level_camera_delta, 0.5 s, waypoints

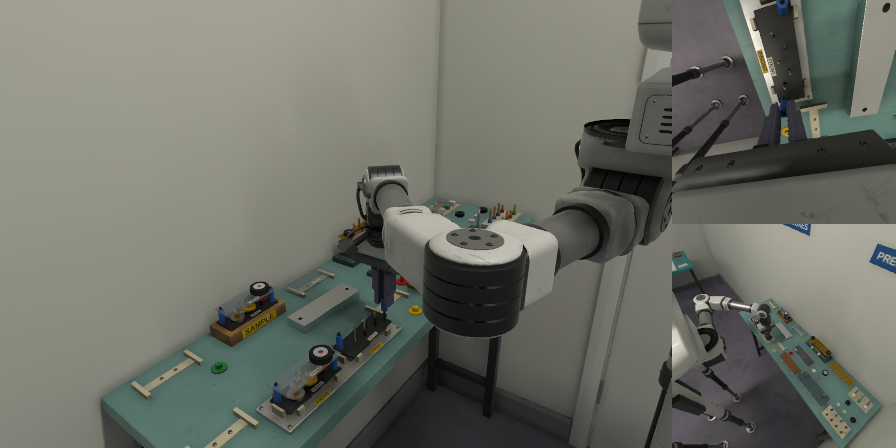R 69 469 749, -1 100 0, -78 0 63, 11. Base. Camera 1347, -2 39 92, 100 5 0

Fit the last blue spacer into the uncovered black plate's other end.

R500520500500500500489 B500500500
